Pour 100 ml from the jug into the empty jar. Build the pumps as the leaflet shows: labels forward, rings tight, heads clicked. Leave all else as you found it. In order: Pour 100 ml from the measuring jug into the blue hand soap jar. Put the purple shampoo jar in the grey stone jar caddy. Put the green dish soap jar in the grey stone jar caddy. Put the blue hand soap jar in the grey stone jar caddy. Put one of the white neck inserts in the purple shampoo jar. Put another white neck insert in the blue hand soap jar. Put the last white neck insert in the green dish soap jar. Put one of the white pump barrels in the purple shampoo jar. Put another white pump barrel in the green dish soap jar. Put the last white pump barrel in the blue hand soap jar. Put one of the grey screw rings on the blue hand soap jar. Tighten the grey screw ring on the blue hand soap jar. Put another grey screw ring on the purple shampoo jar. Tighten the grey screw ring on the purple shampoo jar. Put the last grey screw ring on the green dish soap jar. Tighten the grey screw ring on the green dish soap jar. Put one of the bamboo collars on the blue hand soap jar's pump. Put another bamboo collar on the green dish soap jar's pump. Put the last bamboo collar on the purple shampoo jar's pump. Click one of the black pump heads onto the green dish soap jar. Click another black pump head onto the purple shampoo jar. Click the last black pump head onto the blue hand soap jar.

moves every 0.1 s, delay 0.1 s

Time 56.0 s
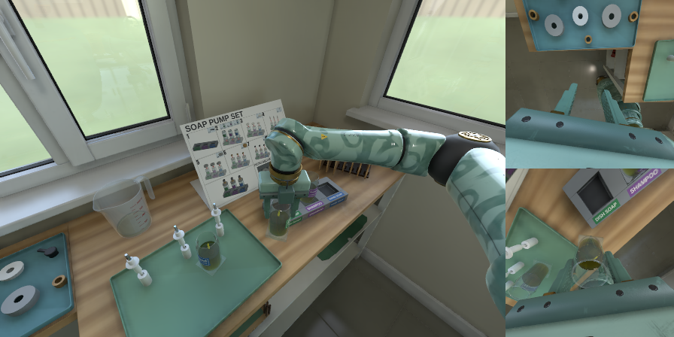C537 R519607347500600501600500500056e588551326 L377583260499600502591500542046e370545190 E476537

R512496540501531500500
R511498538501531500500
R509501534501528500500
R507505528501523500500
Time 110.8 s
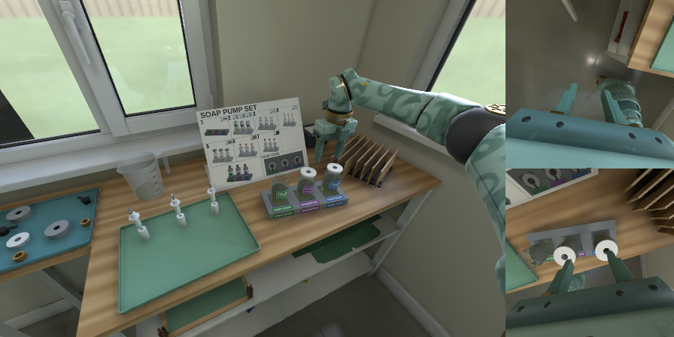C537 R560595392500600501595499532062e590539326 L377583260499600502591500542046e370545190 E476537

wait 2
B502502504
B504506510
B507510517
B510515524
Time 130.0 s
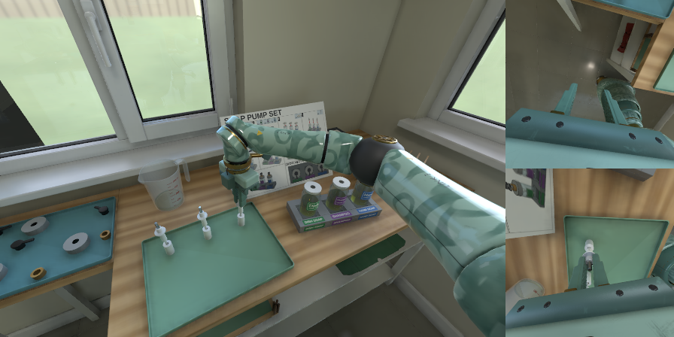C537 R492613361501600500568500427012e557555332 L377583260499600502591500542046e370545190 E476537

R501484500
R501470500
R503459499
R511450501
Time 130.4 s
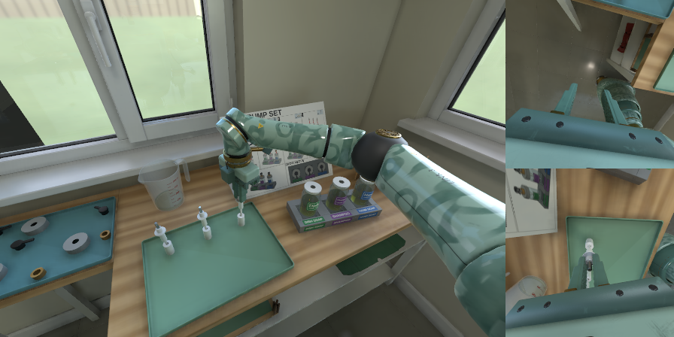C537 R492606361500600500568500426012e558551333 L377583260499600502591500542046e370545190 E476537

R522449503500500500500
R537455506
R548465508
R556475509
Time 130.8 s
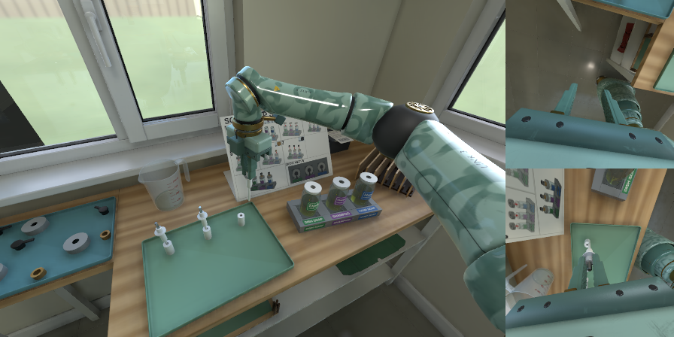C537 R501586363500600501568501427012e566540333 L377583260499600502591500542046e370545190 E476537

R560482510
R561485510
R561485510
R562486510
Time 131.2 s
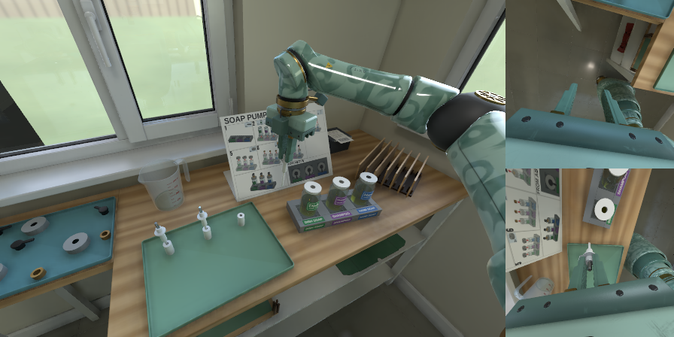C537 R525577367500600501568501427012e584534328 L377583260499600502591500542046e370545190 E476537

R561487510
R561488511501500499500
R559491511
R550502508500500499500
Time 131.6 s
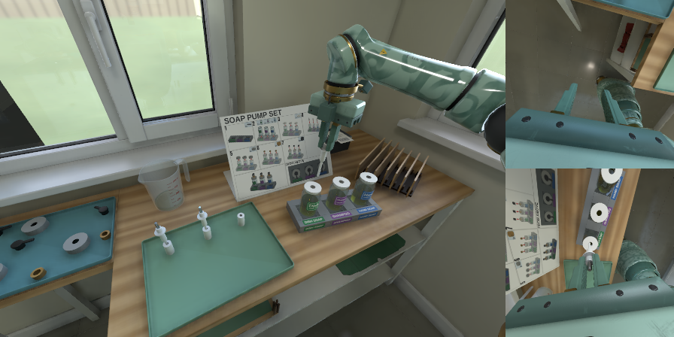C537 R551571372500600501568501427012e599532320 L377583260499600502591500542046e370545190 E476537

R538513506
R522516504
R509515502
R502509500
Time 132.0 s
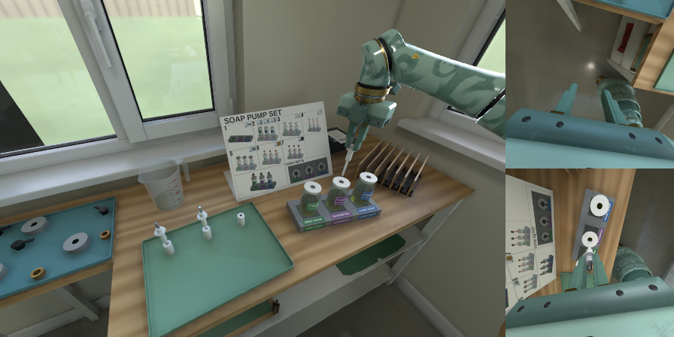C537 R568575374500600501568500427012e606534315 L377583260499600502591500542046e370545190 E476537

hold
hold
hold
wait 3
R500505500
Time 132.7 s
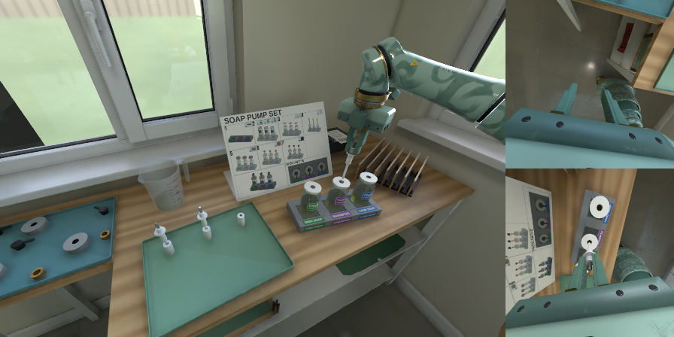C537 R568577374501600501568500427012e607535315 L377583260499600502591500542046e370545190 E476537

R499512500500500499500
R499522499
R500529499
R501530499
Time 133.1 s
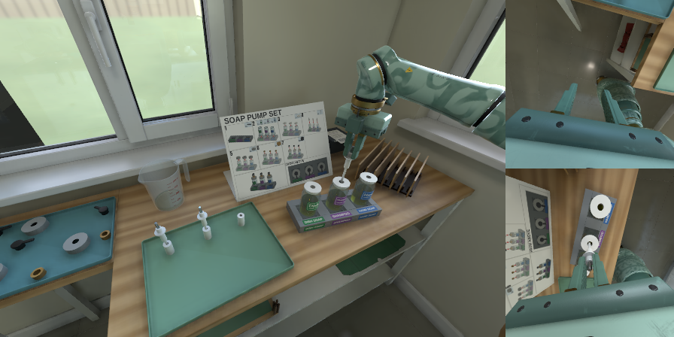C537 R568582374502600501568499427012e607537315 L377583260499600502591500542046e370545190 E476537

R501526500
R500520500
R499516500
R500517499
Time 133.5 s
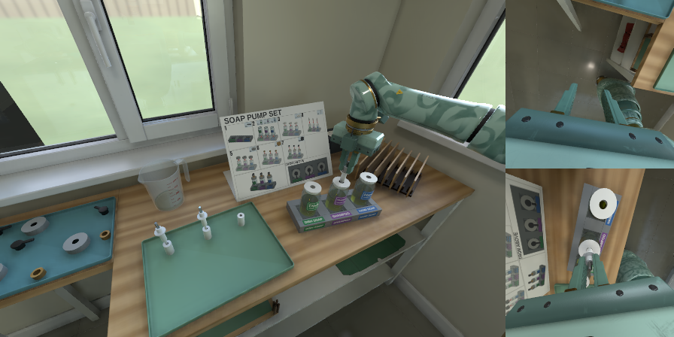C537 R568594375502600501568499427012e608541315 L377583260499600502591500542046e370545190 E476537

R500518499
R500515499
R500511500
R500506500
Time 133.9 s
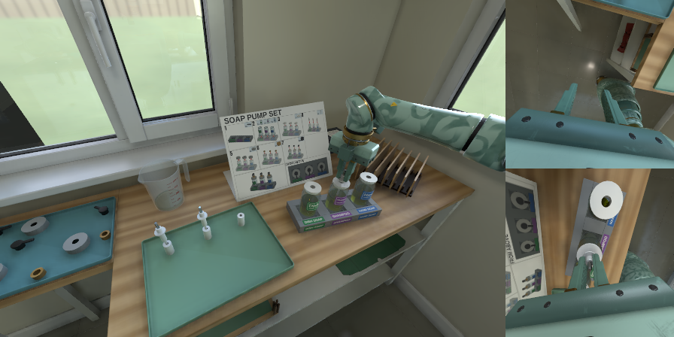C537 R568601374502600501568499427012e608543315 L377583260499600502591500542046e370545190 E476537

hold
hold
R500499499500500500522
hold
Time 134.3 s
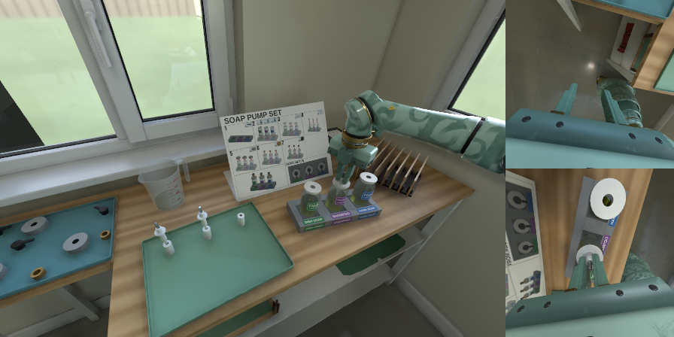C537 R568603375502600501568500427012e608544315 L377583260499600502591500542046e370545190 E476537

hold
hold
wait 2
R498494499
R493489498500499500500
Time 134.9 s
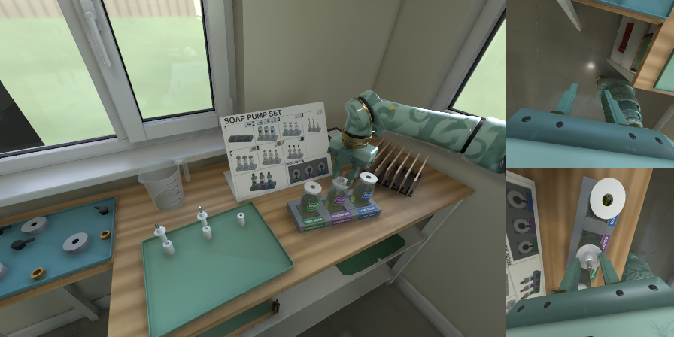C537 R568603374502600501568500427034e608544315 L377583260499600502591500542046e370545190 E476537

R479489495500497500500
R465493491499496500500
R452497487499495500500
R444501485500495501500
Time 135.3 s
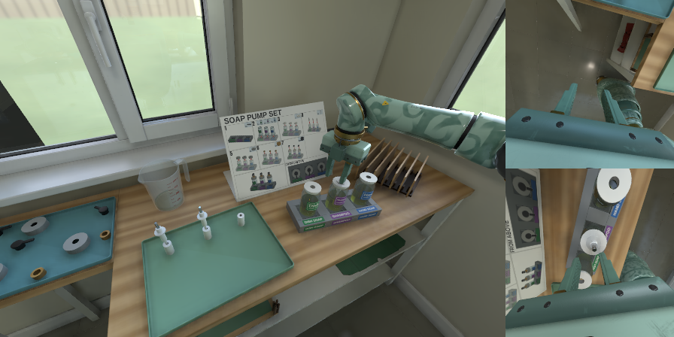C537 R559599372502600501570499429034e605543317 L377583260499600502591500542046e370545190 E476537

R439502484500494501500
R439502484500494501500e466499520
R440502484500494500500
R441502484500494501500
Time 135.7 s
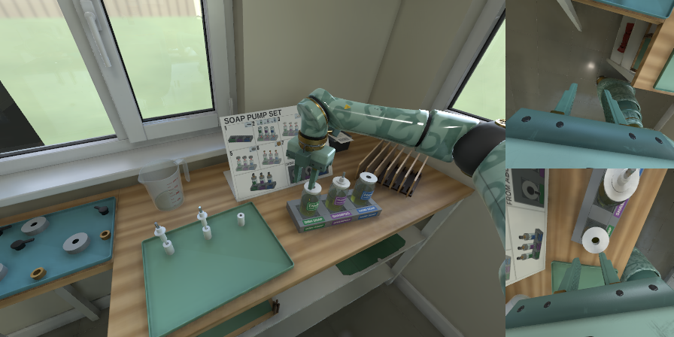C537 R537600367501600500576499434034e593544325 L377583260499600502591500542046e370545190 E476537

R440502484500494501500
R440502485500494501500
R439502485500494501500
R440502484500494501500
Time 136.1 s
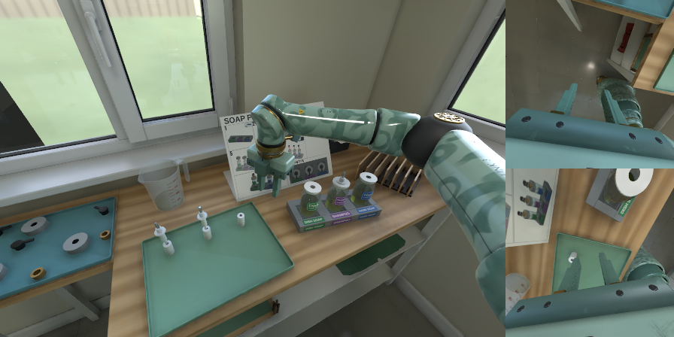C537 R508601359501600501582500442034e574545331 L377583260499600502591500542046e370545190 E476537

R440502484500494501500
R442502485500494501500
R446502486500494501500
R455501488500495501500
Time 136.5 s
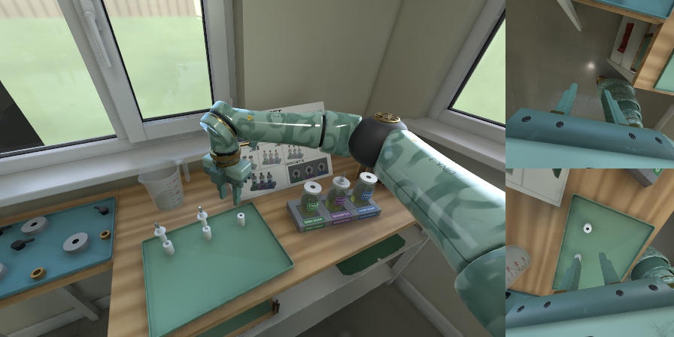C537 R486602353500600500586500449034e551546333 L377583260499600502591500542046e370545190 E476537

R468501492
R481500495500498500500
R492500498
hold
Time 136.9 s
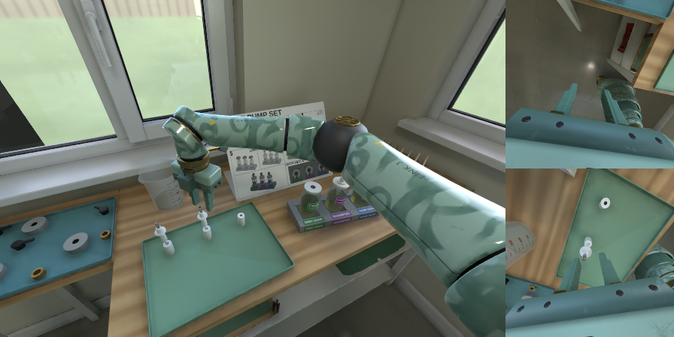C537 R468603349500600500589499454034e537546331 L377583260499600502591500542046e370545190 E476537

hold
hold
hold
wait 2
R500504500
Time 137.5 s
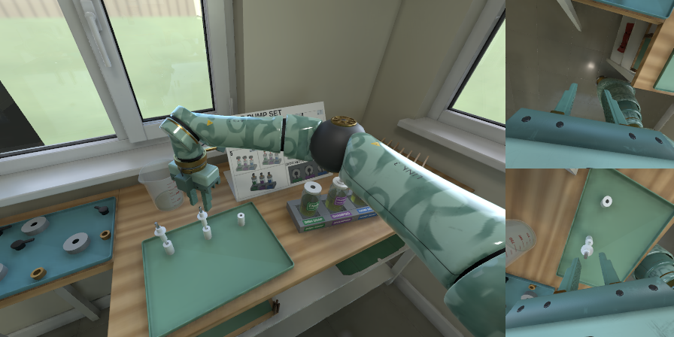C537 R467603349500600500589500455034e536546330 L377583260499600502591500542046e370545190 E476537

R500510500
R501518500
R501521500501500501500
R501519500
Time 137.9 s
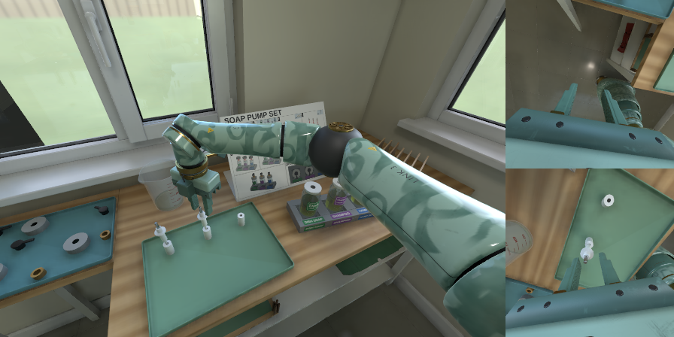C537 R467608349500600500589500455034e536548330 L377583260499600502591500542046e370545190 E476537

R500512500
R500506499
hold
hold
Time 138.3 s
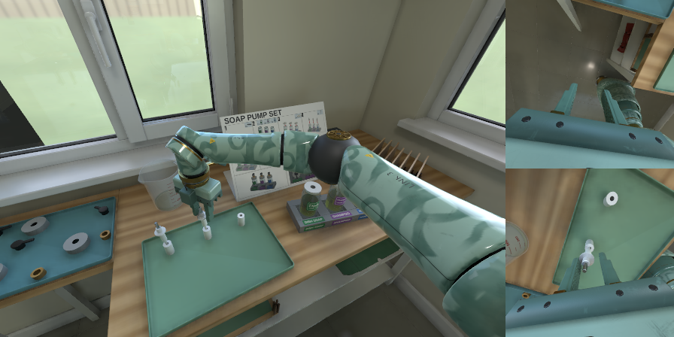C537 R467613349500600500589501455034e537552330 L377583260499600502591500542046e370545190 E476537

hold
R501499500500500500466
hold
hold
hold
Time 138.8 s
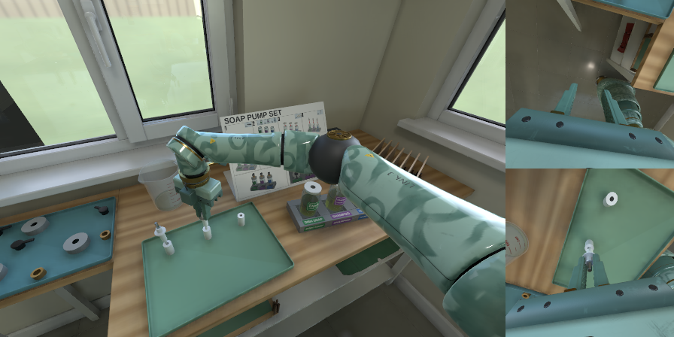C537 R467613349500600500589501455012e537552330 L377583260499600502591500542046e370545190 E476537

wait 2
R500493499
R500485500
R500472500
R503462500
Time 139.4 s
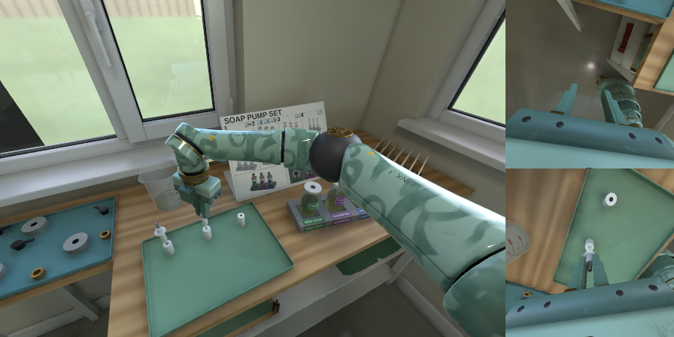C537 R467610349499600500589501455012e537550330 L377583260499600502591500542046e370545190 E476537

R514457503
R527460506
R542468510
R553476513
